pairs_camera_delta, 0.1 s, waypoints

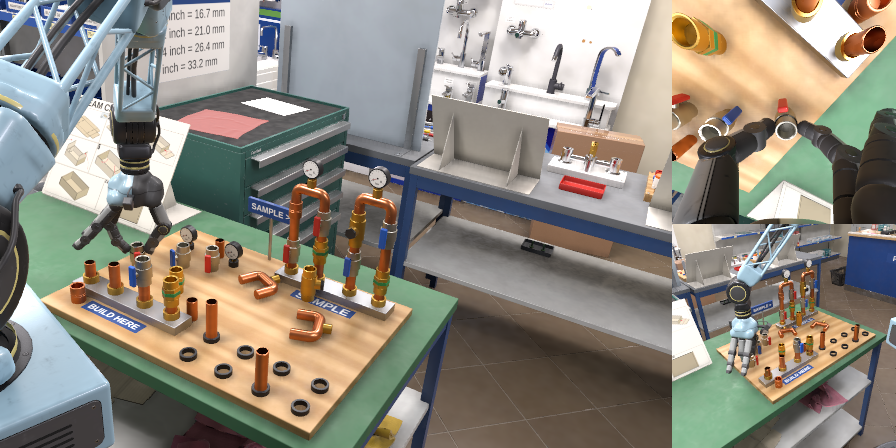R -442 45 1322, -10 91 41, -99 -6 -11, 28, tips 0 -23 176, 30 120 161, 0 28 178, -30 119 162. Base. Camera 718, 9 -90 -42

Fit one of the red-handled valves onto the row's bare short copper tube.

position x=-1 y=+0 z=+0 rotation rx=+0.5 ry=-0.3 rz=-0.3 grip=-17 thumb thumb_x=+0 thumb_y=+4 thumb_z=-2 index index_x=+0 index_y=+2 index_z=-3 middle middle_x=+0 middle_y=-9 middle_z=-2 ring ring_x=+0 ring_y=+3 ring_z=-3 | base forward=+0 left=+0 turn_left=+0.0
